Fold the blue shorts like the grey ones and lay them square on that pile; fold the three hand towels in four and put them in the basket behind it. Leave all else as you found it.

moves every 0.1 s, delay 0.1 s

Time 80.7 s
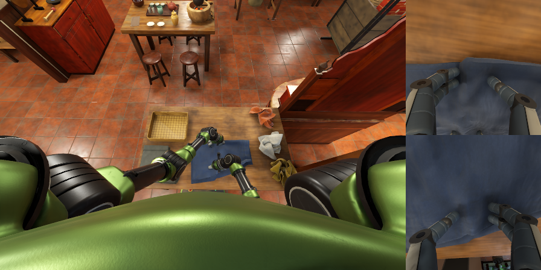C566 R526745293502600500600498504051t500466645i512534647m488534647e563648221 L525745338499600499600501504050t500534646i512467647m488466647e468643277 E500566

Rt500505500i500501500m500501500 Lt500494500i500505500m500505500
Rt500505500m500501500 Lt500494500i500505500m500505500
R501503498t500505500 Lt500494500i500506500m500505500
Rt500505500 Lt500494500m500505500
Rt500505500 Lt500494500i500506500m500505500
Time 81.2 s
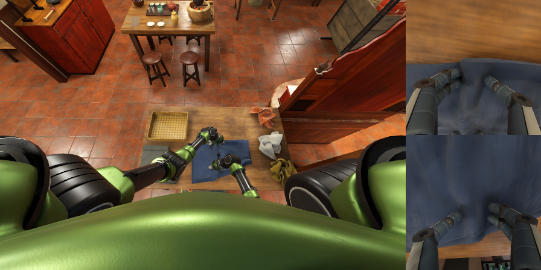C566 R526745293502600500600498504046t500470646i512534646m488533646e563648221 L525745338499600499600501504040t500529646i512473647m488471647e468643277 E500566

Rt500505500 Lt500493499i500506500m500505500
Rt500505500 Lt500493499i500506500m500505500
Rt500505500 Lt500493499i500506500m500505500
Rt500505500 Li500506500m500505500
Rt500505500 Lt500494500i500507500m500505500
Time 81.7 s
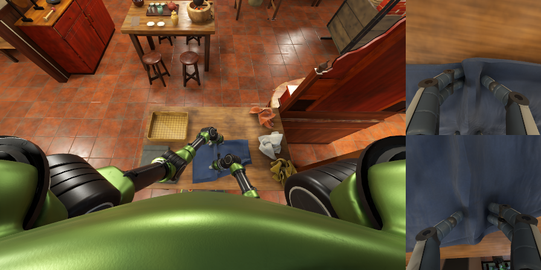C566 R527745293502600500600498504041t500475646i512534646m488533646e563648221 L525745338499600499600501504028t500522646i512477647m488476647e468643277 E500566

Rt500505500 Li500507499m500505500
Rt500505500 L500502498t500494500i500502499m500506500
Rt500505500 Lt500498499
Rt500506500 Lm500506499
Rt500506500 Lm500507499
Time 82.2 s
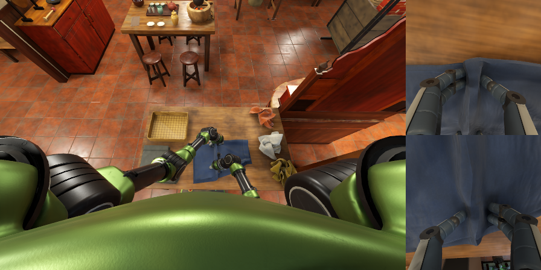C566 R526745293502600500600498504035t500481646i512534646m488533646e563648220 L525745338499600499600501504023t500520646i512479647m488480647e468643277 E500566

Rt500506500
R501502498t500506500 Lm500501500
Rt500506500 Lt500486495i500510497m500510496
R501503498t500506500 L499503499t500474488i500520493m500519492
Rt500506499 Lt500468481i500526488m500526487
